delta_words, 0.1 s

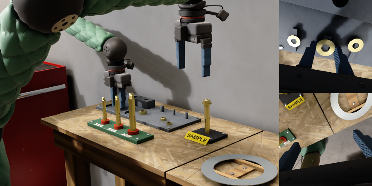R 129 256 1199, 0 100 0, 44 0 -90, 110. L -101 486 1683, 0 100 0, 65 0 -76, 37. Camera 506, -1 26 97, 100 5 0

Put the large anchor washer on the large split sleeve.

R right 0 L up 9 near 1 tipaway 0 close 10
